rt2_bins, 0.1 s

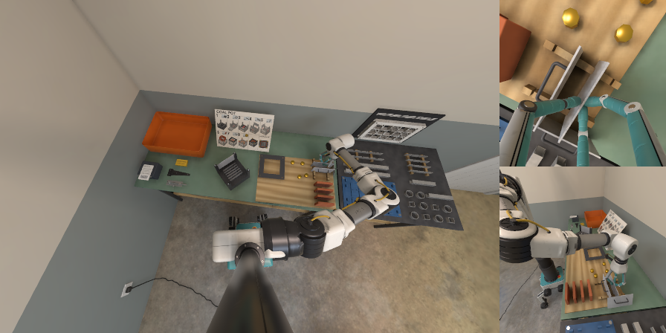R 490 -575 871, 0 0 -100, 99 -17 0, 3, tips 0 -9 200, 6 4 200, -6 4 200. Base. Camera 34 -16 1975, 39 -2 -92, -7 -100 -1

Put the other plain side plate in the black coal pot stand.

0 128 128 128 128 128 128 255 128 136 125 123 124 124 137 122 125 128 128 128
